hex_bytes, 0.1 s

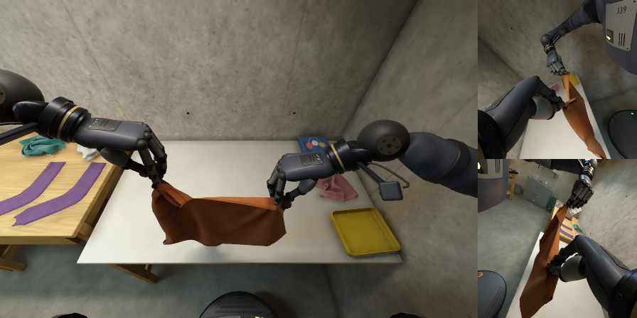R 94 378 211, -28 95 -13, -96 -26 14, 0, tips 15 37 125, 21 52 126, 6 51 125, -13 47 122, -27 49 109. L -165 292 212, 28 95 -12, -95 26 -17, 0, tips 11 -48 122, 22 -49 125, 5 -51 128, -13 -47 121, -28 -49 109. Base. Head 0 49. Camera 836, 0 75 66, 100 0 0

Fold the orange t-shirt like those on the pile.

800800800800800800FFF80080080080080080080080080080080080080080080080D8018027FC8087FEFFF800800800800800800800800800800800800800800800800800800800800
